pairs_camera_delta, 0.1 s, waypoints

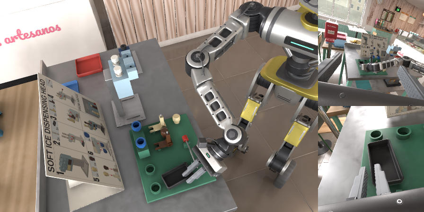R 98 236 825, -66 70 28, -46 -67 59, 16. L 561 23 468, -98 4 19, 7 -83 55, 110. Camera 833, -11 -62 -78

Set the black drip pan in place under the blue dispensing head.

R: position x=+0 y=-1 z=+0 rotation rx=+0.4 ry=-0.5 rz=+0.3 grip=-16 | L: position x=+1 y=+0 z=+0 rotation rx=+0.0 ry=-0.3 rz=-0.3
